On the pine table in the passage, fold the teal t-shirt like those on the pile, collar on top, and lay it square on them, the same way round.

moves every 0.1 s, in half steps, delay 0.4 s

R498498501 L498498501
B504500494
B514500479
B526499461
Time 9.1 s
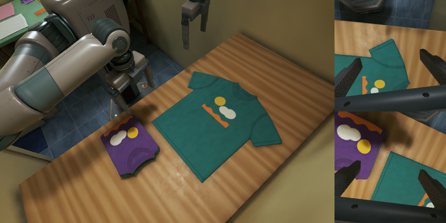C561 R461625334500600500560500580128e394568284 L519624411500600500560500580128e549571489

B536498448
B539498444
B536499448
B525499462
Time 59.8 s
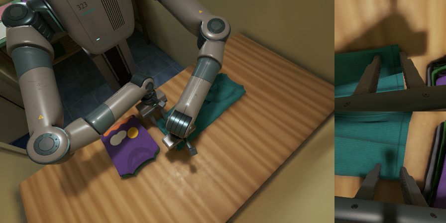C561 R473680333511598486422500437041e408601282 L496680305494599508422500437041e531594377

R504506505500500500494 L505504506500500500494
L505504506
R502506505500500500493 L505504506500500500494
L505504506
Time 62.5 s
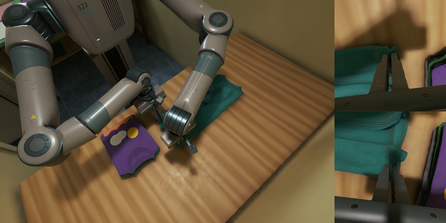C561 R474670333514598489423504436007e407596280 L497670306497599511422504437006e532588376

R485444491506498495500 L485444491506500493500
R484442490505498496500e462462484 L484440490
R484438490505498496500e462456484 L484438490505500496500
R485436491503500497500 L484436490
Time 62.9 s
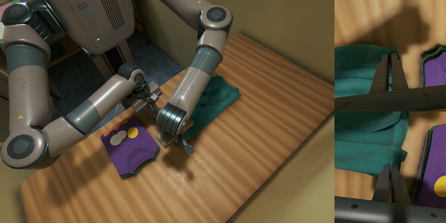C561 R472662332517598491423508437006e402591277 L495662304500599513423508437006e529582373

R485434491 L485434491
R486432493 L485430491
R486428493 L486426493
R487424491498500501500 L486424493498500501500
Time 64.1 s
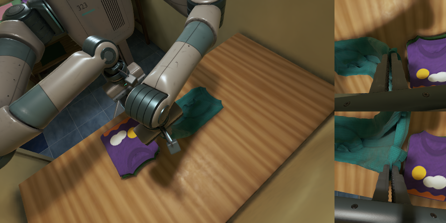C561 R466630327520598494424511436006e392569273 L488630299502599515423511438006e521564366

R547498540490500511500 L548498542492500512500
R539502537491500509500 L538502535493500510500
R535506534493500508500 L535506533493500510500
R535510533494502507500 L534510531494500507500
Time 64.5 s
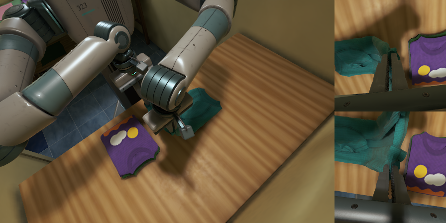C561 R471626331513599489423503437006e407563277 L494626304496599510423503437006e532563374

R534514531494502507500 L534514531494500507500
R532516527494500505500 L533516529496500506500
R529516526495500504500 L529516526496500506500
R526516523495500504500 L526516523496500506500
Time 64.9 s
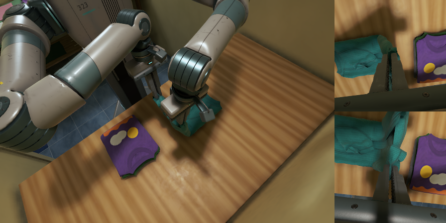C561 R479626338507598483422495437006e422561283 L502626310490599505423495437006e543565384

R523518522 L521518523495500504500
R520518520497500503500 L521518521497500503500
R517516519497500503500 L517516519497500503500
R509510511 L511510510
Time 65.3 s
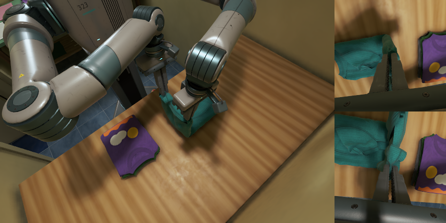C561 R485629342503598480422490438006e432562289 L508629315486599502423490437006e549569391

hold
hold
R498498501
hold
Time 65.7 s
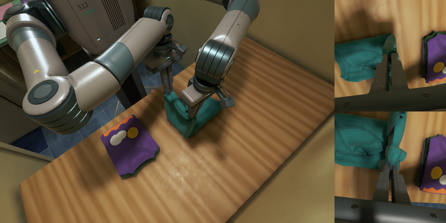C561 R489632346501598478422487438006e438564293 L511632318483599500423487437006e553572397

hold
hold
hold
hold
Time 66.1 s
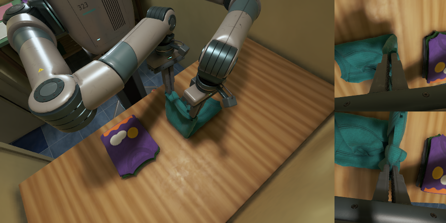C561 R490633346500598478423486438006e439564294 L512633319483598499424486437006e554572398

R498500501 L499498503
R502504505498500501500 L503504507498500501500e505498506
R508510512497500503500e517504514 L508510514e508502518
R515514518495500504500e527502521 L513516518495498504500e516512526
R519518522495500504500e535500528 L516516521496498506500e519522531
R520524526495500504500e536494532 L520522526494498507495e520526535
R523526527494500507500e542484538 L522526525494500507500
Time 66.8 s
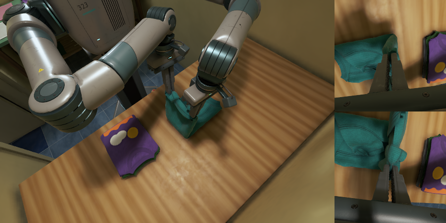C561 R490633346500597478422486438006e440564294 L512633319483598499424486437006e554572398

R525528526494502507500e543484542 L526528528494500507500
R527532530494502507500e543500542 L525532530494500507500
R527536530494502507500e544520544 L526534532494500507500
R529538531494500507500 L527538531494500507500
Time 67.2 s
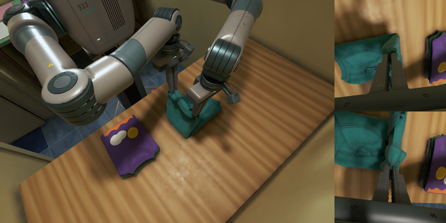C561 R493637350497597475423482439006e445564298 L515637322480598497425483437006e557574404

R529540531494500507500 L528540533493500508500
R528542533494500505500 L528542533493500508500
R528542533492500506500 L528544533493500508500
R528544533492500506500 L528544533495500509500
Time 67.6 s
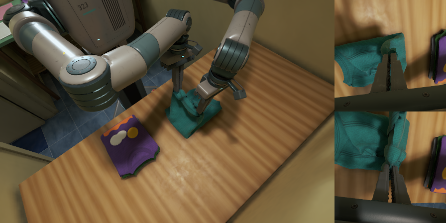C561 R498642354493596472423477440006e453563306 L520642327476597494425477437004e561579412

R527546531494500507500 L527546531495500509500
R527546530494500507500 L525546530494498507500
R526546528494502507500 L524546529494498507500
R526546528494500505500 L524546529494500505500
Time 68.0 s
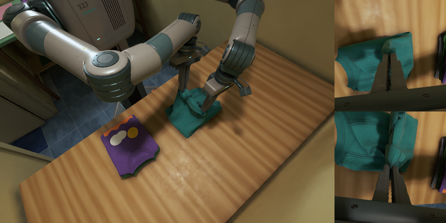C561 R503650360489594469424472441006e461568315 L525649333472595490427471438004e565584422

R523544527495500504500 L523544527494500505500
R522544525497500503500 L522544525495500504500
R519540522497500503500 L519540522495498504500
R518538520496500502500 L517538519497500503500
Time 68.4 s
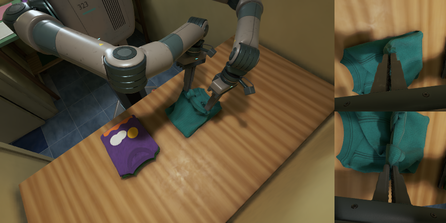C561 R508658365484592465425466443006e467574325 L530658338467594487428466439004e566590430

R516534517496500502500 L516534517497500503500
R514532516 L514530516497500503500
R513528514498500501500e507542530 L511526515
R509522511e500554520 L508524512
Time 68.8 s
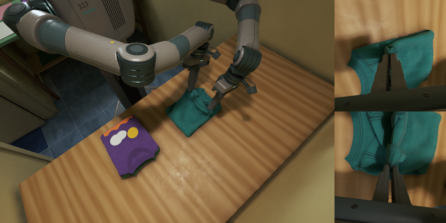C561 R513666369481591463426462444006e471580334 L535666342464592484429462440004e567595437

R503514507e496550511 L505514506
R499506503e499526507 L502506504
hold
hold
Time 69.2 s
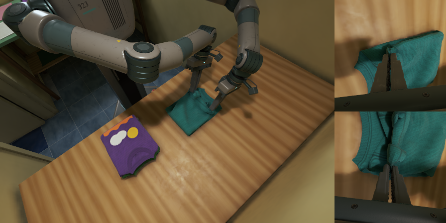C561 R516672372480590461427460445006e473584340 L538671345463591482430460440004e567598441

hold
hold
hold
hold
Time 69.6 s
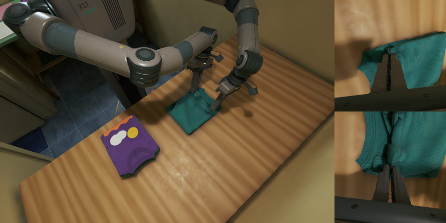C561 R517674373480590461427460445006e473590341 L539674346463591482430460440004e567599442

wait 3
R502498504501500497500 L502498504501500497500
R505498506505500496508 L505498506505500496510
R508498507506500493500 L508498507506500493500
R505498506506500493510 L505496506506500493516
R505498506504500494500 L505496506
R508498507505498496504 L508496507504502494504
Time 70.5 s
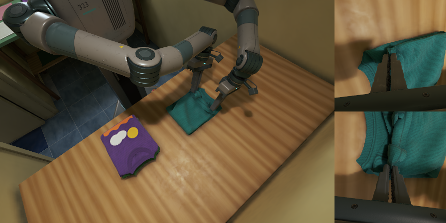C561 R517674373480590462427460445006e473590341 L539674346463591483430460440004e567599442

R512498512506498493500 L513498514506502493500
R516498517508498490500 L518498516508502490500
R520498520511500486500 L522498521509500487500
R525496522511500486500 L525498522511500486500
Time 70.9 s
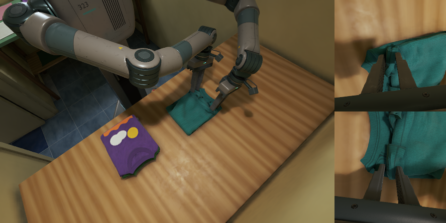C561 R518674374484592464425465444029e472590340 L540673347466593485429465439028e567598441

R526494523511498486500 L526494523511500486500
R524490524511498486504 L525490522511500486504
R521482521511498486500 L522482521511502486500
R518470516511498486509 L516470517511502486506
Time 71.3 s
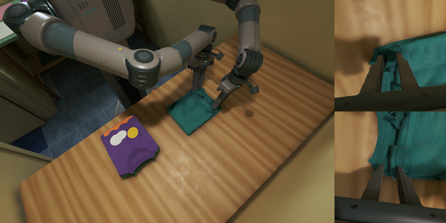C561 R522674377489594469424472441029e472590339 L544674350472595490427472438027e567596441

R510454508509498487500 L509452509511502486500
R498438501510498489504 L499436503509500487505
R484420490508500490500 L484420490508500490500
R470412478508500490505 L471412480508500490505
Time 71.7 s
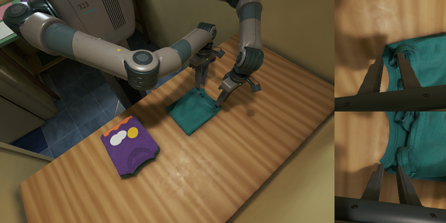C561 R526672381497597475423482439028e471590337 L548672354479598496425481437037e568593440

R456406465507500490500 L454406466509502491500e492450438
R443406456507498492503 L443406456507502490503e487448427
R432410447506498495500 L432410447507500492500e481448419
R427418445505500496500 L427418445506500493500
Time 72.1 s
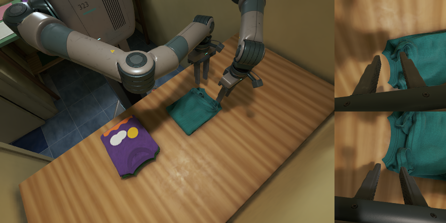C561 R526662381504598481422491438047e469585331 L548661354486599502423490436047e568587437

R427432445503500497500 L427430445505500496500
R432444447503500497500 L431444450505500496500
R443462456 L443460458
R454474466 L457474467
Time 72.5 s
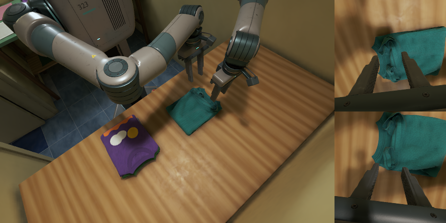C561 R517646373509598485423497437050e462576317 L539646346491599506423497437050e567578426

R471486480 L471486480
hold
hold
L498498501
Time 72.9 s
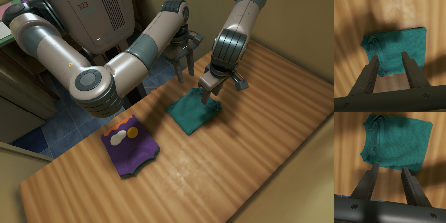C561 R506637365512598486423500437050e452571305 L528637338493599508423500437050e562572413

hold
hold
hold
hold
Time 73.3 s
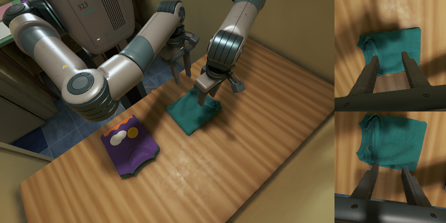C561 R504636363511598486423500437050e449570302 L526636336493599508423500437050e560572409

R496498500
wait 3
R489504494 L490504493
R481512487502500499500 L481510487501500497500
R470520478503500497500 L470520478
R466524474 L466524474
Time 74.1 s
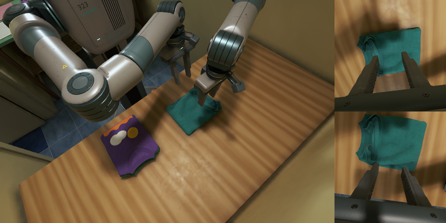C561 R504636363511598486423500437050e449570302 L526636336493599508423500437050e560572409

R463528471503500497500 L463528471503500497500
R461534472503500497503 L463532471
R463538471503500497500 L462536469502502495500
R461542472503500497500 L463542471502502495500
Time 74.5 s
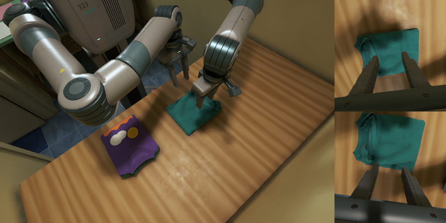C561 R501638360512598487423501437050e447571300 L523638333494599509423501437050e559572407

R463544473503498497500 L463546471502500495500
R464550474503500497500 L466548474503500497500
R468552477505500496500 L470552476505500496500
R473556479504500494500 L474554481504500494500
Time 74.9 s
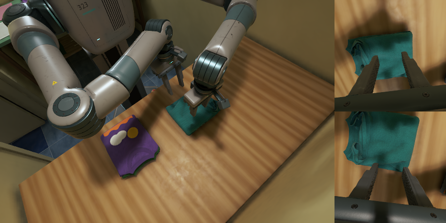C561 R495644355514598489423504437053e439576294 L517644328496599510422504437050e555575399

R477560482504498494500 L475560483504500494500
R477562484504498494500 L478560486504500494500
R482562489505500496500 L482562489502500495500
R485560491503500497500e465540490 L485560491502502495500
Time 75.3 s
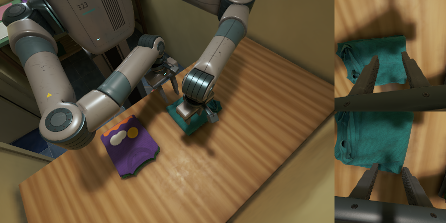C561 R489653351516598491423507437053e431583289 L512653323498599513422507437050e549579392

R491556495 L491556495
R496550500 L496552500
R498546501 L498546501
R500542500 L501542502
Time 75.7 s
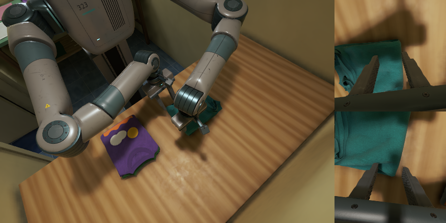C561 R486664348519598494424511437053e423591285 L508664321502599515423511437050e544585387

R498538501 L498538501
R498532501 L498532501
R499526503 L498526501
R499522503 L498522501
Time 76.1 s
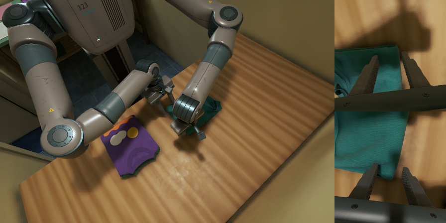C561 R485673347520598494424512436053e420597285 L508673320503599516422512438050e541590385

R499514503 L499514503
hold
hold
hold
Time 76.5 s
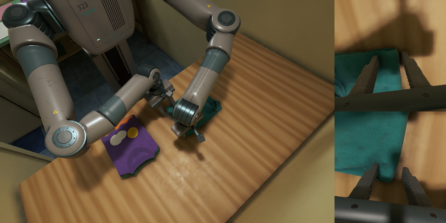C561 R485679347520598494424512436053e419601286 L508679320503599516423512438050e540594385

hold
hold
hold
hold
hold
hold
hold
hold
hold
L499502503
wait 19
R501502502500500500493 L502502504501500502495
R504502505500500500486 L504502505501500502489
R505502506 L505500506
R505502506500500500494 L505500506498500501492
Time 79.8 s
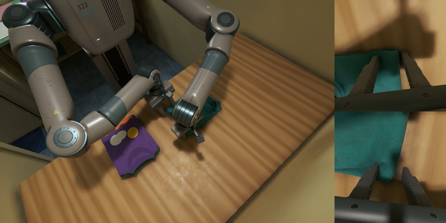C561 R485680347520598494424512436053e419602287 L507680320504599516423513438050e540595385

R505502506 L506500508
R505502506500500500493 L506502508498500501494
R506500508e511496504 L509502509
R506502508500500500493 L508502507500500500493
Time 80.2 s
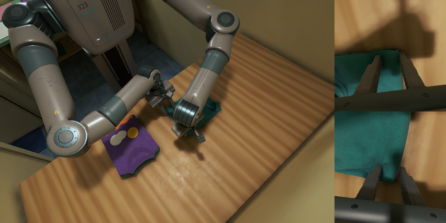C561 R486680348520598494424512436039e419603287 L508680320503599516423513438039e540595385

R506500508 L509502509
R506502508500500500493 L506502508500500500493
R506500508 L509502509
R508502507 L508502507
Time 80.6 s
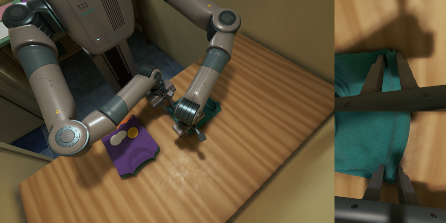C561 R487679348521598494424512437026e420603287 L509679321503599515422512438026e541595386

hold
hold
hold
R499502503500500500495 L502502504500500500494
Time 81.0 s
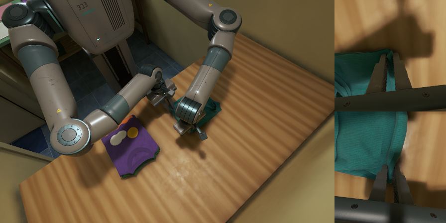C561 R488679349521598494424513437013e421602288 L510679322503599515423512438014e542594387

hold
L502502505
hold
hold
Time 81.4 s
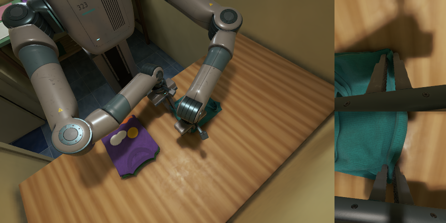C561 R488679350521598494424513437013e422602288 L511679322503599515423512438013e542594388

hold
hold
hold
hold
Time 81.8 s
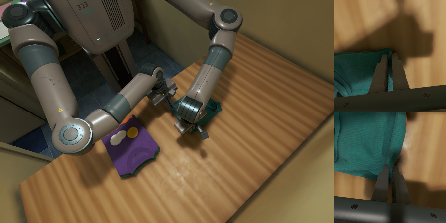C561 R489679350521598494424513437008e422602288 L511679323503599515423512438008e543594388

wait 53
R502490504499500503500 L504492505
R502480505 L505480506
R505468506497500503500 L508468507499500503500
R506462508 L506462508
R506458508497500503500 L506456508497498503500
R506456508 L504454509
R508452507e524462504 L506452508
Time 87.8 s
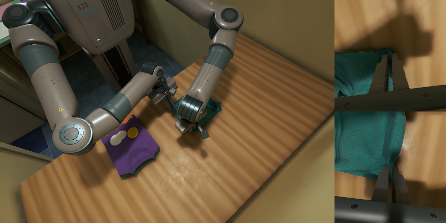C561 R489678350520598494423512437008e423602289 L511678323503599515422512438008e543594388

R509450509499500503500e524462504 L509450509499500503500
R510448513497500503500 L511446510497500503500
R513446514 L514444511
R516444515497500503500 L516444515497500503500
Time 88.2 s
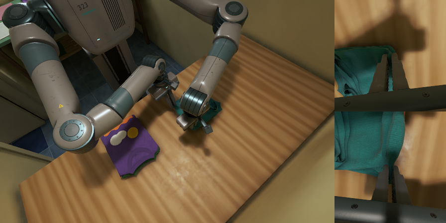C561 R490671351519598493423510437008e426598289 L513671324501599514423510437008e546590391

R519440518497500503500 L516442517
R519438518 L519438518499500503500
R520436520497500503500 L520436520499500503500
R517434519 L520434520497500503500
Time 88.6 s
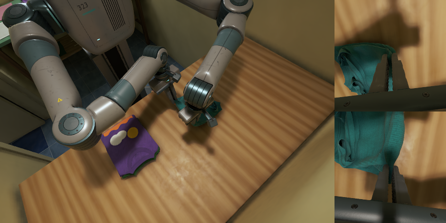C561 R492662353517598491423508437008e431591290 L515662326500599513423508437008e549585393

R516430517497500503500 L516430517497500503500
R509428511 L510428513e514458516
R507424506496500502500e518444510 L505424506499500503500
R500420500e508438503 L501418502497498503500
